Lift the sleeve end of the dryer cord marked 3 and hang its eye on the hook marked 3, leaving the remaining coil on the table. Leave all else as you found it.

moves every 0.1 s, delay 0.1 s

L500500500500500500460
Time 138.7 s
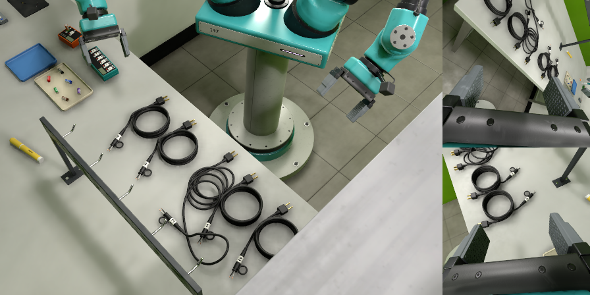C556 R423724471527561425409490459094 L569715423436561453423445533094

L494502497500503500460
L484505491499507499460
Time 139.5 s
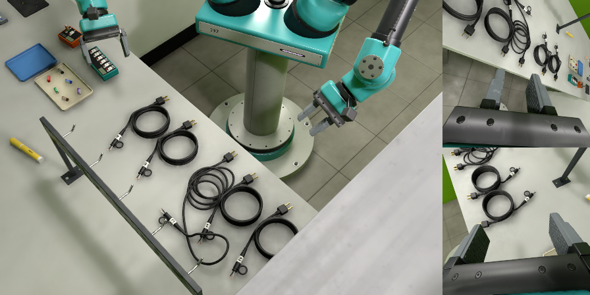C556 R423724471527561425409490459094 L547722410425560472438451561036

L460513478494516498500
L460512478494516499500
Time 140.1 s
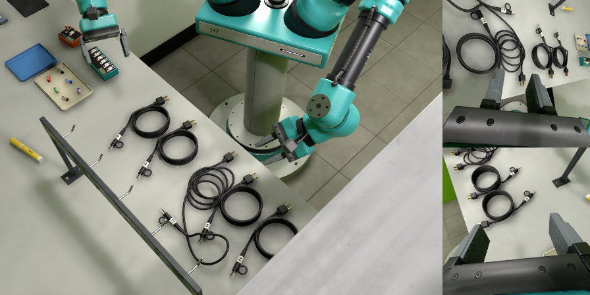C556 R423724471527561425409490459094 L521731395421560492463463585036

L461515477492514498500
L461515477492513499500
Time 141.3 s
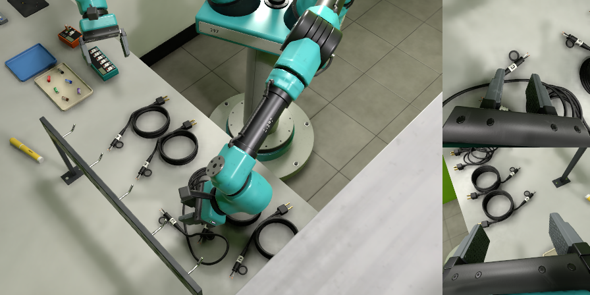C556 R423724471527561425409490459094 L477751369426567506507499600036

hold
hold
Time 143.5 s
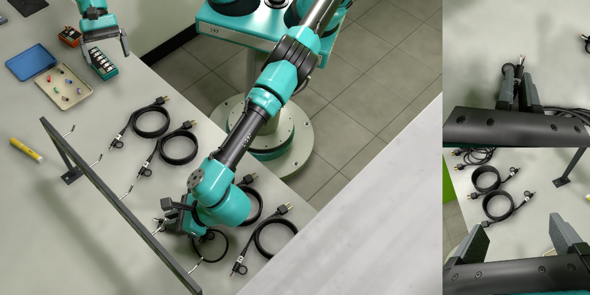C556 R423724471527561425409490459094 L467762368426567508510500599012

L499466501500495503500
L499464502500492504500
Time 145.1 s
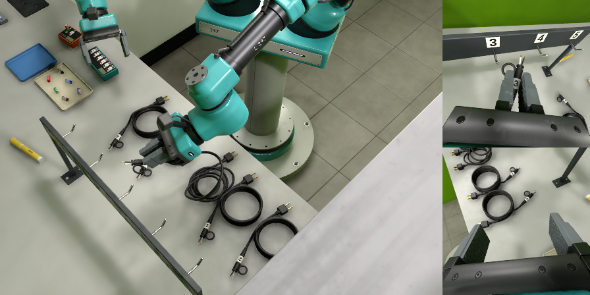C556 R423724471527561425409490459094 L459702378416541465461500592012

hold
hold
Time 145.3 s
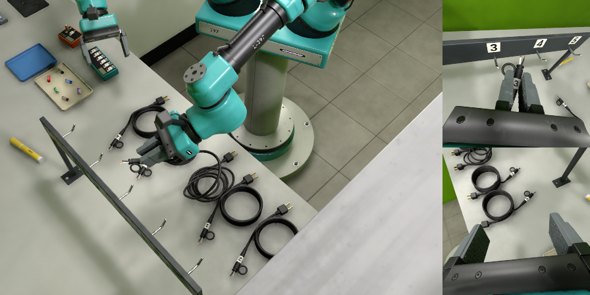C556 R423724471527561425409490459094 L459702378416541464461500592012

hold
L499506492
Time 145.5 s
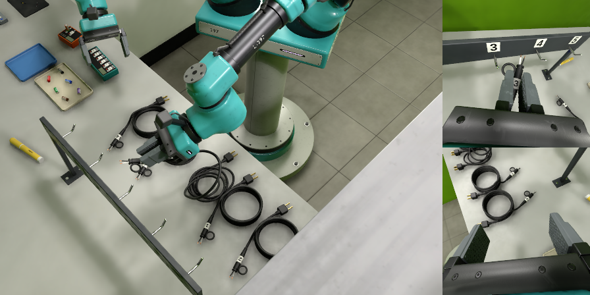C556 R423724471527561425409490459094 L459702378416541464461500592012

L499511485
L498513485
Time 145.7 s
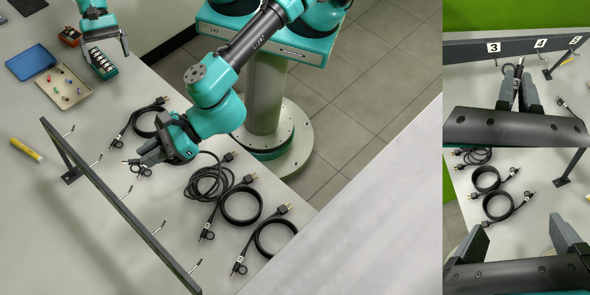C556 R423724471527561425409490459094 L459704376416541464461500592012

L498509489
L496509493
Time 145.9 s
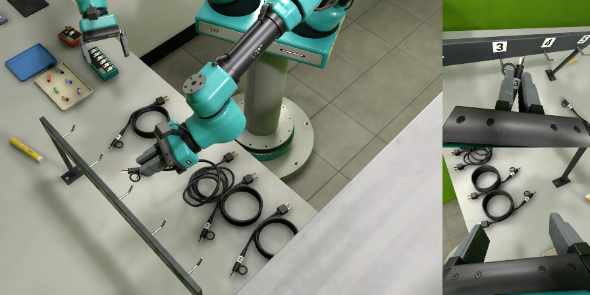C556 R423724471527561425409490459094 L458706373416541464461500592012

L495507494
L495507495
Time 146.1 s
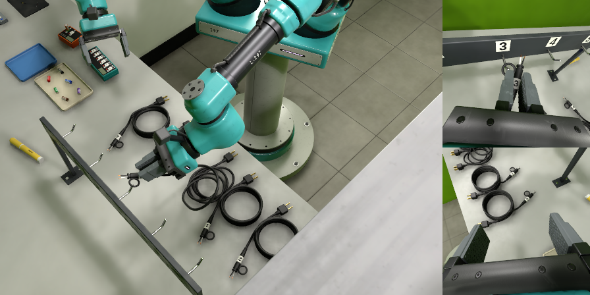C556 R423724471527561425409490459094 L458707371416541464461500592012

L495506495
L495506495
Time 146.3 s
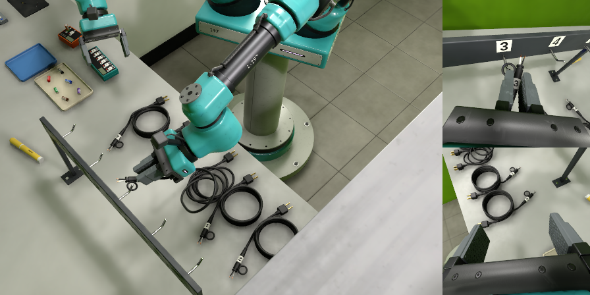C556 R423724471527561425409490459094 L457709370416541464461500592012

L495507496
L497503497
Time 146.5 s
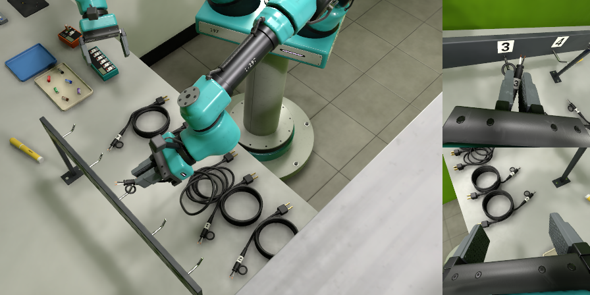C556 R423724471527561425409490459094 L455711369416541464461500592012

hold
hold
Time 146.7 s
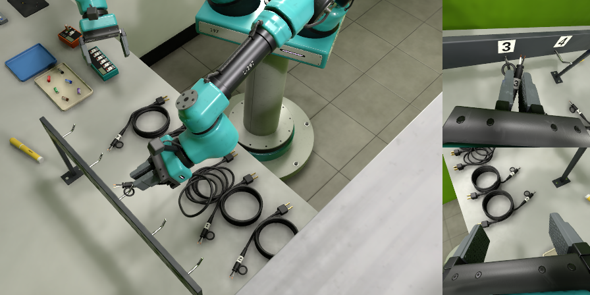C556 R423724471527561425409490459094 L455711368416541464461500592012

hold
hold
L500500500500500500528
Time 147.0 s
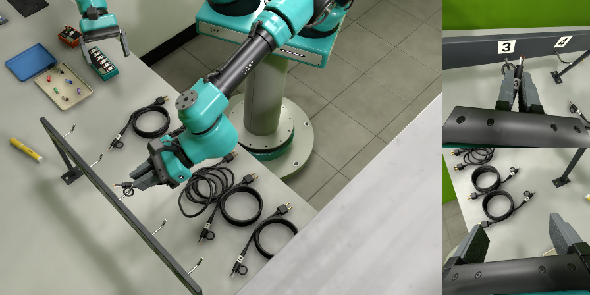C556 R423724471527561425409490459094 L455711368416541464461500592012

hold
hold
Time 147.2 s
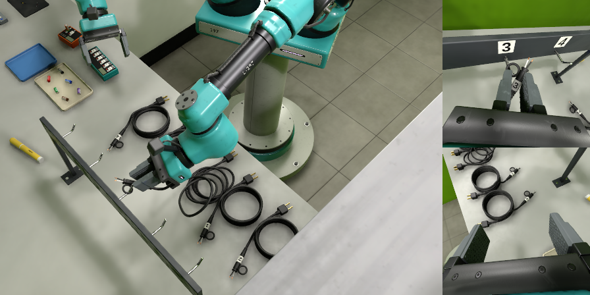C556 R423724471527561425409490459094 L455711368416541464461500592025

hold
hold
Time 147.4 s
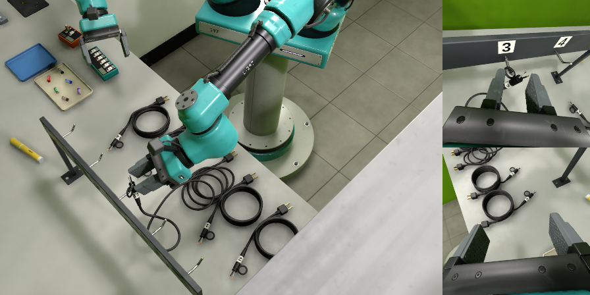C556 R423724471527561425409490459094 L455711368416541464461500592040

hold
L502499501
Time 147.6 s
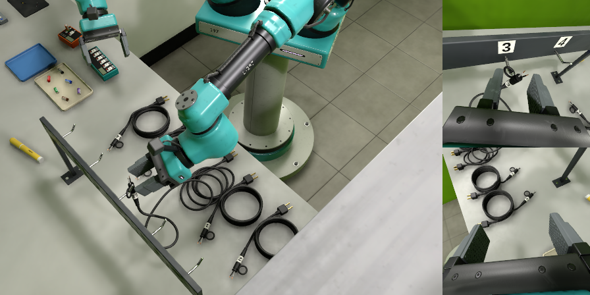C556 R423724471527561425409490459094 L455711368416541464461500592040

L508494505
L516487508500500500540
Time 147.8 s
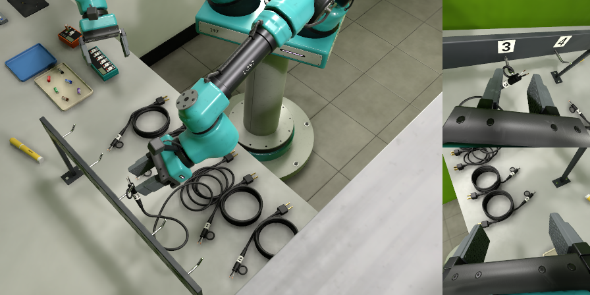C556 R423724471527561425409490459094 L456710369416541464461500592040

L522481511500500500540
L526480513500500500540
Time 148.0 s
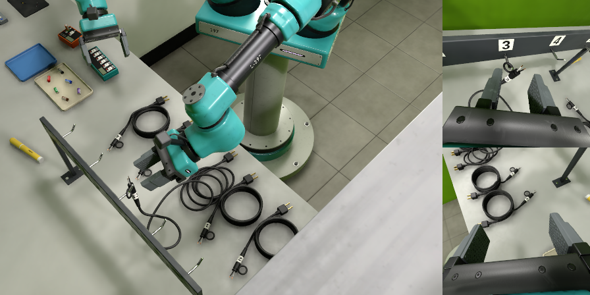C556 R423724471527561425409490459094 L461706372416541464461500592051

L526479514501500500540
L524481512501500500534
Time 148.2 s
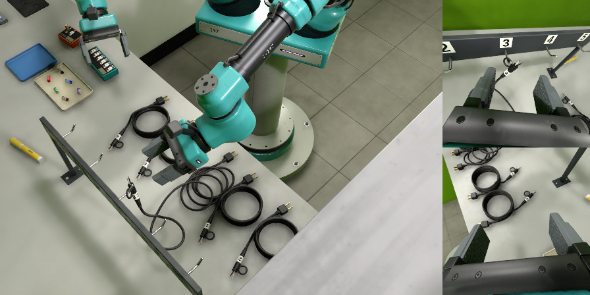C556 R423724471527561425409490459094 L467702375416541464461500592069

L520484510500500500500
L515489507
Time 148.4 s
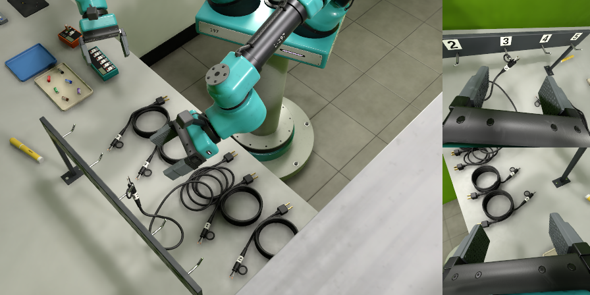C556 R423724471527561425409490459094 L471698377416541464460500592087

L508494504
hold
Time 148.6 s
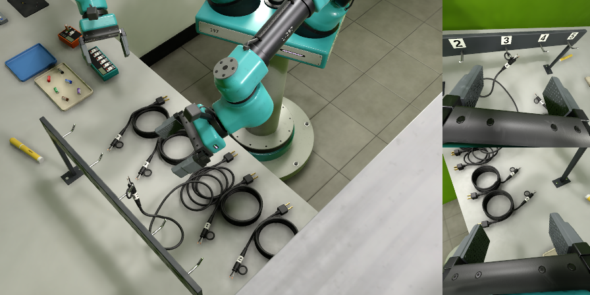C556 R423724471527561425409490459094 L473697378416541464461500592094

hold
hold
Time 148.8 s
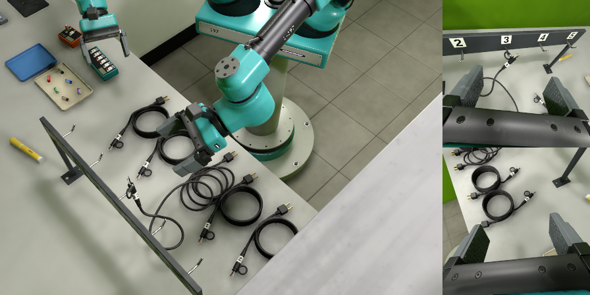C556 R423724471527561425409490459094 L473697378416541464461500592094

hold
hold
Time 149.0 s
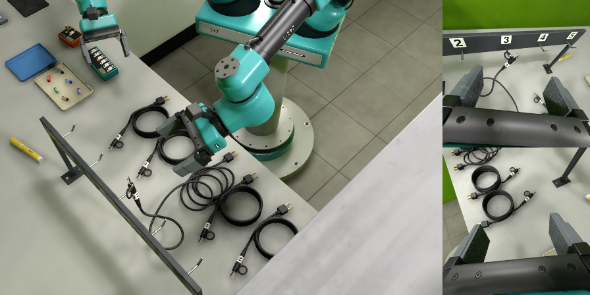C556 R423724471527561425409490459094 L473697378416541464461500592094

hold
hold
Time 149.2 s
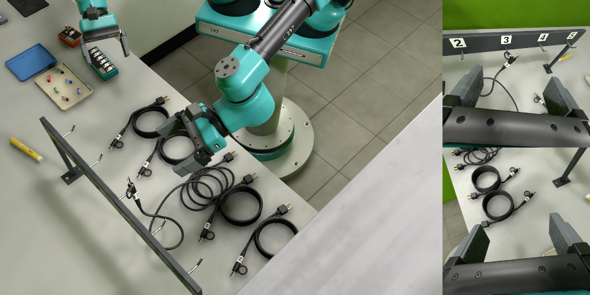C556 R423724471527561425409490459094 L473697378416541464461500592094

hold
hold
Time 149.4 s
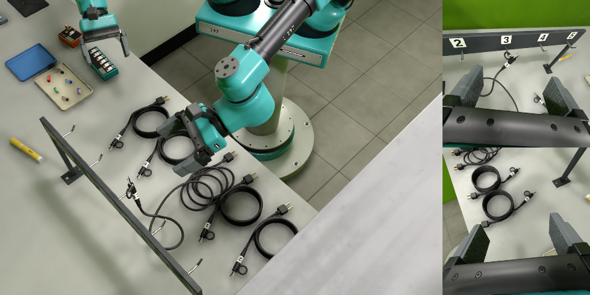C556 R423724471527561425409490459094 L473697378416541464461500592094

done
